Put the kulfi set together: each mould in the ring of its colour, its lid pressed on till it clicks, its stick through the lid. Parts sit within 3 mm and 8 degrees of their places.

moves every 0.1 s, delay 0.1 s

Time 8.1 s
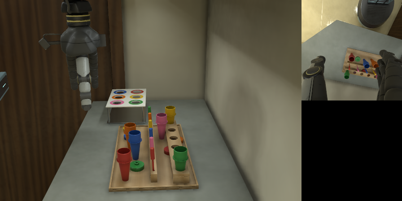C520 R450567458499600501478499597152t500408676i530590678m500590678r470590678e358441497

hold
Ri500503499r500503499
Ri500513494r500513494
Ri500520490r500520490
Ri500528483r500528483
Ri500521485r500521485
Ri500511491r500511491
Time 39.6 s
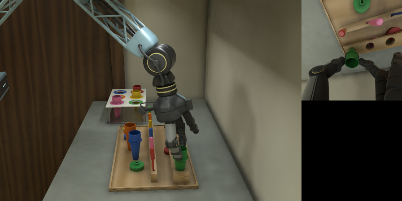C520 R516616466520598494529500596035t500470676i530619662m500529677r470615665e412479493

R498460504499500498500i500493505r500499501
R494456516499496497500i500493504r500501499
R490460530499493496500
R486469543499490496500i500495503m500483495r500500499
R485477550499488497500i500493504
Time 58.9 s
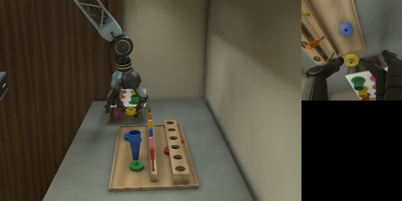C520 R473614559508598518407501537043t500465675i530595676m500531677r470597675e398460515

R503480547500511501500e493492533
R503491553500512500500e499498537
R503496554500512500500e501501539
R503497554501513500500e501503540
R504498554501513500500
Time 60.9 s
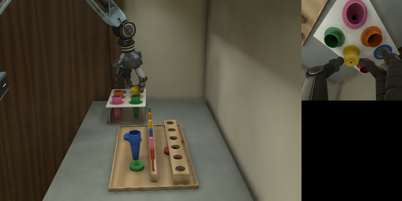C520 R475610611514598513430500572043t500465675i530595676m500531677r470595676e397462554

R500505500
hold
R500501500500501500500
hold
hold
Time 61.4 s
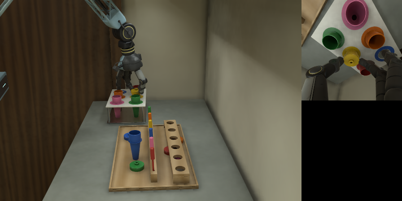C520 R475612611514598513431500572043t500465675i530595676m500531677r470595676e398463555

Rt500508499i500502499m500488497r500502499
R500504500t500516496i500506498m500477492r500506497
R500506500t500525492i500505498m500464485r500505497
R500508499t500525492i500501500m500463485r500501499
R499510499t500525492i500497501r500497501
R499512499i500496502
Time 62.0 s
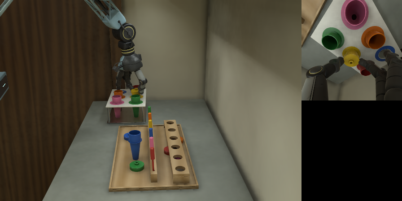C520 R476613611514598513431500572041t500466675i530600674m500530676r470599674e398463555

R499513500r500497502
R501500500500500500500t500525492i500498501
R500500500
hold
hold
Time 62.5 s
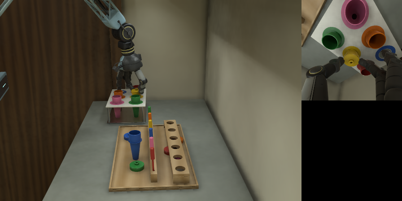C520 R476613611515598513431501573040t500466675i530595676m500530677r470596676e398463556

hold
hold
R499502499500499502500t500521494m500468489r500499500
R499501499t500509498m500486497
R499501499500499502500t500499500m500499500r500501500
Rm500500499r500501500
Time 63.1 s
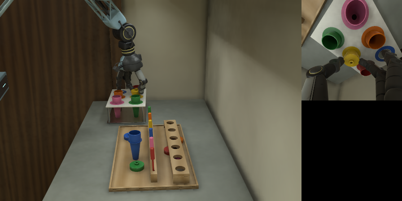C520 R476613611514598513431500572041t500466675i530595676m500531677r470594677e398463555

Rt500499500
Rm500500499
Rt500498500m500501500
R500500500t500497500m500503501
R500494499t500497500
R500488496500501500500m500502500
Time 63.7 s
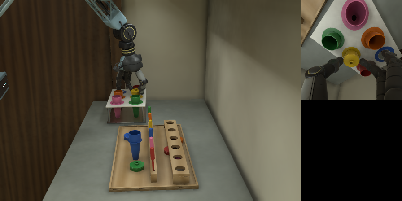C520 R475613610513598513430499572047t500463675i530595676m500533677r470596676e399464555

R500483484500503500500i500513493m500502500r500513493
R501484469500506500500t500499501i500517491m500502501r500517490
R501488454500508500500i500517490m500502501r500516490
R501492447500509500500i500516489r500515490
R501496444500510500500i500513490m500501500r500513490
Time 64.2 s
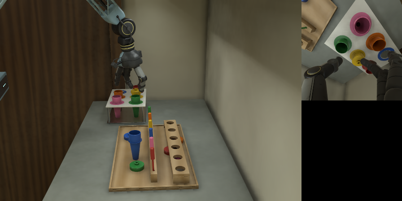C520 R476606599514598512436500577053t500460676i530611668m500537678r470610668e394458548

R501498444500510500500r500510492
R500500444500510500500i500505496
R501500444500510500500
R501500444500510500500r500501499e494494482
R501501444500510500500i500501499r500501499
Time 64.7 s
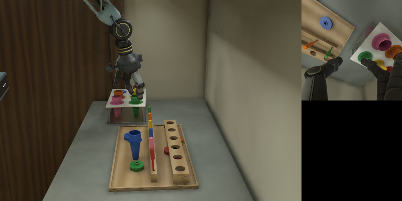C520 R477605571516598510450499587054t500460676i530624658m500538678r470624658e390454536

R501500444500510500500
R500500444500510500500
R501500444499510500500
R501501444499510500500
R501501445500510500500
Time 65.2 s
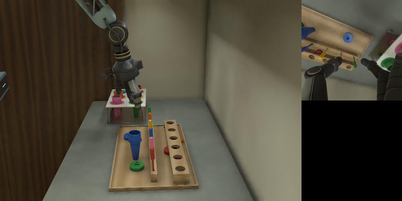C520 R478605542518598508466499594054t500460676i530623658m500538678r470625657e388452525

R500501444500510500500
R500501444500510500500
R501502445499510500500
R501504447499509499500e502503485
R501505452499508499500e503504486
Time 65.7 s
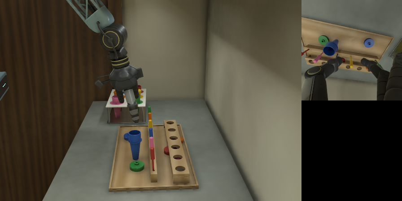C520 R479606514519598504483499599054t500460676i530623658m500538678r470625657e388452514

R501506466500506500500e504505489
R500506478500504500500
R500505491
hold
hold
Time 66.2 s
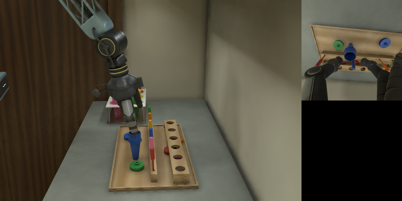C520 R479609498520598503493499600054t500460676i530623658m500538678r470625657e389455508

R500503499
R500507497499499500500
R501514496499498500500
R501517498t500502500m500498500
R500516499t500505500m500495500
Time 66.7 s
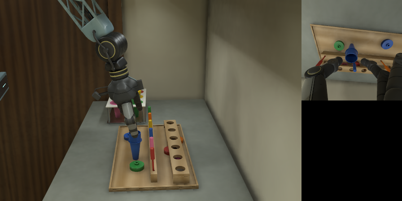C520 R479612497520598502491500600054t500460676i530623658m500538678r470625657e391456508

R500511500
R500505500t500505500m500495500
Rt500505500m500495500
Rt500505500m500495500
Rt500505500m500495500
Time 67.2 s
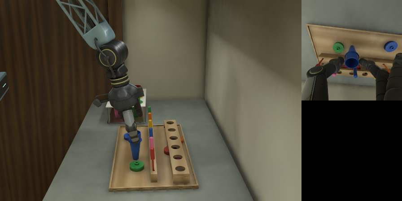C520 R480617497520598502491500600042t500466676i530623658m500532678r470625657e394458507

Rt500501500m500499500
Rt500504499i500499500m500492498r500497502
R500499500t500509497i500496503m500485495r500493506
R500494500t500511496i500493506m500482494r500493506
R499487502500499500500i500493505r500492506
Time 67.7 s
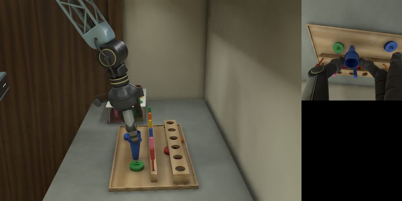C520 R480616497520598502491500600036t500469676i530617664m500528678r470620660e394458507

R497479513500497500500t500512497i500495504m500483495r500492506
R495475526500495500500t500511497i500495503m500482495r500492506
R493475540500493500500i500494504r500492505
R492478548500491500500r500492505
R491482553500490500500i500494503r500492505
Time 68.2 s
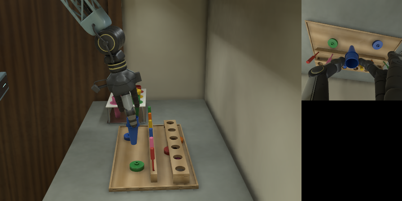C520 R477606509520598503483500599035t500470675i530608670m500528678r470608669e387453511

R491485554500489501500r500492505
R491486554501489501500i500496502r500493504
R491486554501489500500i500494503r500496502
R490486554501490500500
R490487555500489500500r500498500e490493520
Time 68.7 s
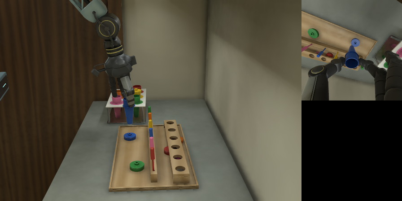C520 R472598536519598507464500593034t500470675i530600674m500528678r470599675e379447520

R491487554500489500500i500497501
R491487554500489500500i500497501r500497501
R491487554501490501500
R490487555501489501500
R491487555501489500500
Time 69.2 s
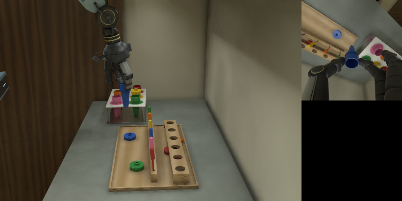C520 R466591564517598511448500585034t500470675i530595676m500528678r470595676e375444530

R491486554500489500500
R491487554500490500500
R491487554501490500500
R491487554501489500500
R490487554500489500500
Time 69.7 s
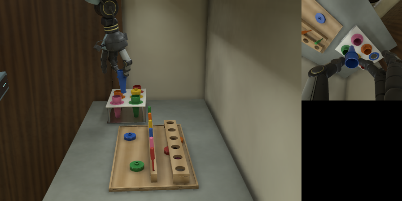C520 R461584592515598514433500574034t500470675i530595676m500528678r470595676e373444537

R491489555500489500500
R490492555501489501500
R491499554501489500500e509508520
R491509551501490500500
R493524542500492500500
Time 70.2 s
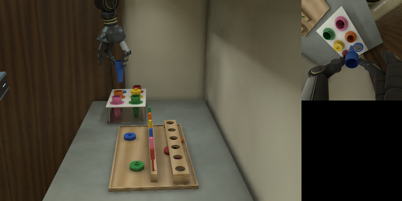C520 R456581619512598516419500559034t500470675i530595676m500528678r470595676e375446545

R495534528500495500500
R498531513501497500500
R499522505
R499510500
hold
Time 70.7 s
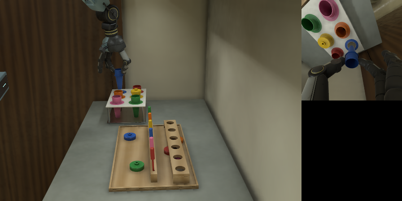C520 R454594630510598517415499553034t500470675i530595676m500528678r470595676e384453554

hold
hold
hold
R500506500
R500514499
R500526499
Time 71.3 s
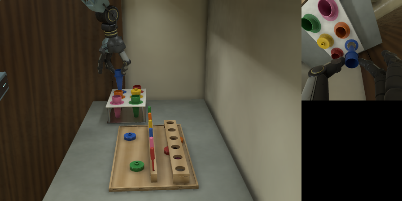C520 R454595630510598517415499553034t500470675i530595676m500528678r470595676e385453554

R500534499
R500536499
R501533499
R501524499
R500516499t500508498m500486496
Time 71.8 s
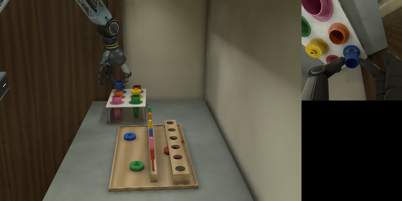C520 R454611629510598517416499553034t500470675i530595676m500528678r470595676e392460558

R499508499t500503500m500495499
R500504500t500499500m500501500
R500501500
Rt500499500
Rm500500499
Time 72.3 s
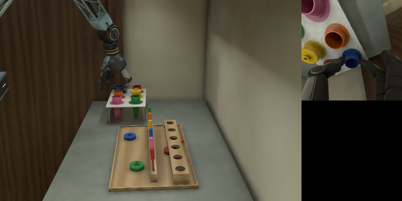C520 R454616629510598517415499553039t500468676i530595676m500530678r470595676e394462560

Rt500497500m500502500
Rt500494500i500510495m500506500r500510495
Rt500493500i500517491m500506500r500517491
Rt500496500i500517490m500504500r500517490
Rt500499500i500516489m500501500r500516489
Ri500514490r500514490
Ri500510492r500511492
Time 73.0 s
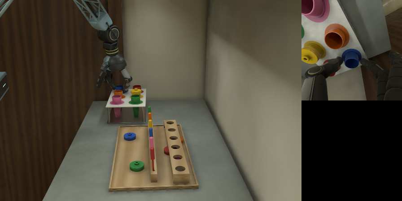C520 R454616629510598517415499553051t500462676i530613666m500536678r470613666e394462560

R500494500i500506495r500506495
R500487499
R502478490499503500500r500502498
R504474478499507501500
R507477463498511501500
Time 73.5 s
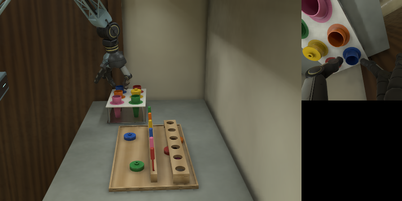C520 R454611628511598517416500555050t500462676i530624657m500536678r470622660e392459558

R509486450497515502500
R510495444497517503500e490490487
R511499443497517503500t500498500m500501500
R510501443497517503500t500495500m500505500
R510501443497517503500
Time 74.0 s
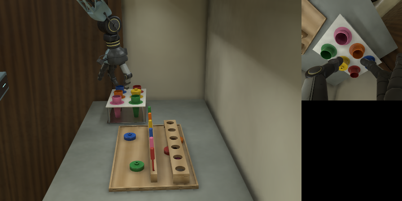C520 R459605604511599510433500574051t500462676i530624657m500536678r470623659e386453550

R510501443498518503500
R511501443498518504500
R511502443498517504500
R511502443498517504500
R511505442498517503500
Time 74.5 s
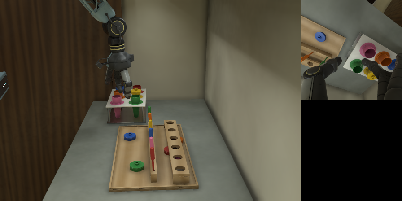C520 R465605575507600504459499591059t500458676i530624657m500540678r470623659e386452541

R510508443498517503500
R510515445499516504500e515509489
R510522449499515504500e520513490
R508532458499513503500
R506540469499510502500
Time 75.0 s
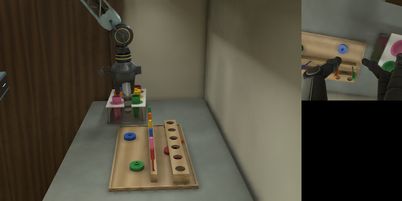C520 R470611546501600501487499599060t500458676i530624657m500541678r470623659e393456534

R503536482
R501526493
R500513499499500499500
hold
hold
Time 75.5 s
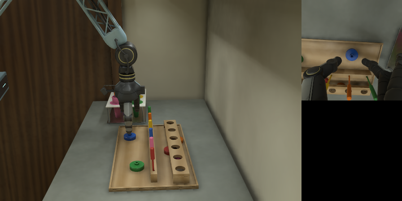C520 R472626538499600500496500600060t500458676i530624657m500541678r470623659e404464532

hold
R500505500
R500511501t500501500m500499500r500502498
R500519501t500504500m500496500
R500522501t500503500i500499501r500501499
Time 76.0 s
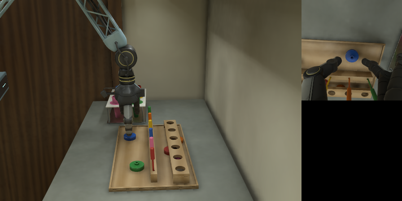C520 R472629538499600500496500600059t500458676i530624657m500540678r470623659e405465532

R500520500t500501500i500501499m500499500r500502498
R500514500
R499507500t500503500i500499501m500495500r500502498
Rt500501500i500501500m500499500r500503497
Rt500502500i500499500m500498500
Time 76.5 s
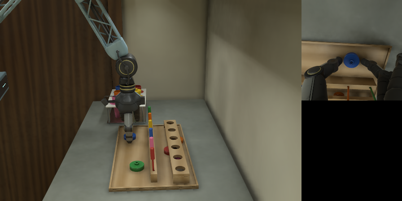C520 R472636538499600500496500600053t500461676i530624657m500537678r470621660e410470532

Rt500505499i500497503m500493499r500501499
Rt500506499i500492507m500491499r500496503
Rt500506499i500492506m500491499r500493506
Rt500506499i500491507m500493499r500493505
Rt500506499i500493505r500495503
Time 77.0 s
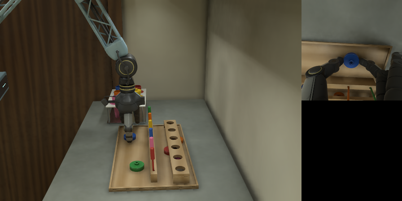C520 R472637538500600500496500600044t500464675i530615665m500531677r470614666e410470532

Ri500493505m500493499r500496503
Ri500496503r500493504
R500499500i500496502
R500493500t500506499i500499501r500497502
R500484501i500499500r500495502
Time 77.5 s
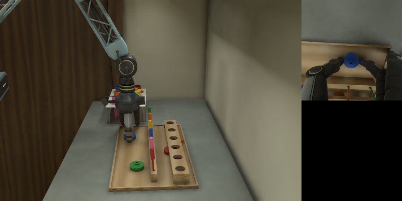C520 R472636538499600500496500600043t500465675i530607671m500531678r470604672e410470532

R500469503i500497502m500492498
R499457507500498500500
R497450516500495500500i500496502r500495502
R495451526500492500500i500499500r500495502
R494459538500488500500
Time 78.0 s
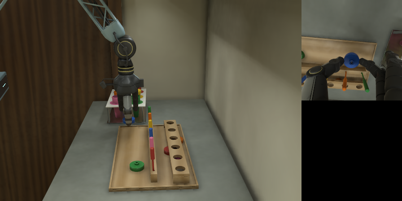C520 R471617542500600500492500600043t500465675i530603673m500532678r470598675e399460532

R492469547500485501500i500497501e480486516
R491481554500483501500e487493520
R490490558500483501500i500495502
R490496559500482500500i500495502
R490497558500482500500
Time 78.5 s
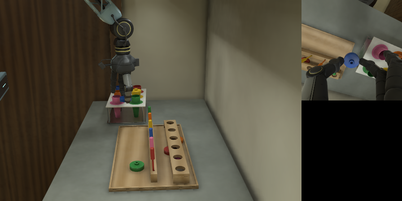C520 R466606568500600500465500594043t500465675i530598675m500532678r470595676e390454540

R490497559501482500500
R490498559501482501500
R490498558500482500500
R490497559500482500500
R489497559501482500500
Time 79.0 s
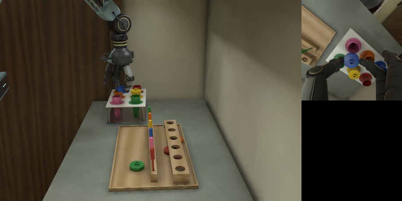C520 R461604598500600499436500577043t500465675i530596676m500532678r470595676e390456550

R490499558501482500500
R490501556501483500500e504510525
R490502552500484500500e504511525
R493504538500488500500
R496505521501493500500
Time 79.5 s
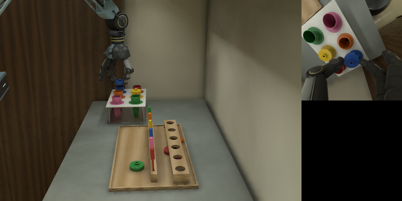C520 R455604626499600499416500555043t500465675i530596676m500532678r470595676e392461562

R499504509
R500501504501499499500
R500500502
hold
hold
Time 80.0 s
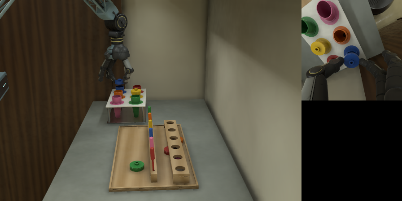C520 R454606630500600500414500551043t500465675i530596676m500532678r470595676e393463565

hold
R499504499
R499507498
R499510498
R499509499
R499509499
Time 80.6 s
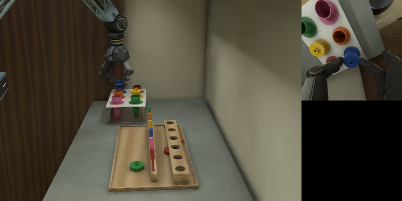C520 R454608630500600500414500551043t500465675i530596676m500532678r470595676e394464565

R500508500
R500508500
R500507500
hold
hold
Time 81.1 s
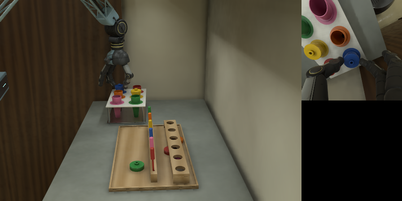C520 R454612630500600500414500551043t500465675i530596676m500531677r470595676e396465566

hold
Rt500507499i500501500m500488497r500502499
R500503500t500515496i500505498m500476492r500505498
R500506500t500524492i500504498m500464485
R500508499t500525492i500500499m500463485r500501500
R500509499t500525492i500497501m500463485r500497501
R500511500i500497502
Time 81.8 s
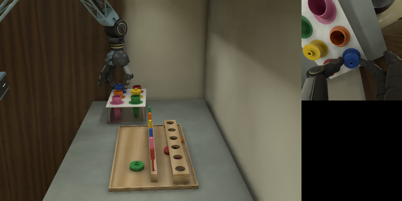C520 R454613630500600500414500551041t500466675i530599674m500530676r470599674e396466567

R500513500i500497502r500497501
R500514499t500525492m500463486
R500500500
hold
hold
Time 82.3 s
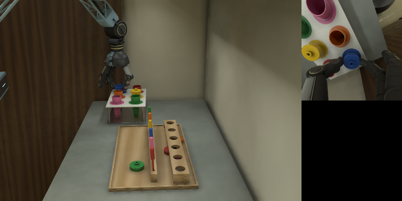C520 R454613630500600500414500551041t500466675i530595676m500531677r470596676e396466567

hold
hold
hold
R499500499t500513497m500480495
Rt500499500m500499500
Rm500501500
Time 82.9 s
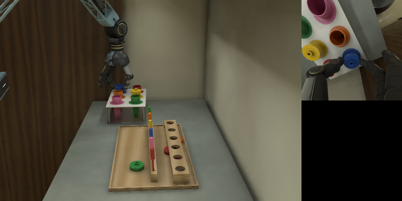C520 R454613629500600500414500551042t500466675i530595676m500531677r470596676e396466566

R500500500
Rt500500499
Rt500499500m500501500
Rt500497500m500503500
R500499500t500497500m500503500
R500492499m500502500
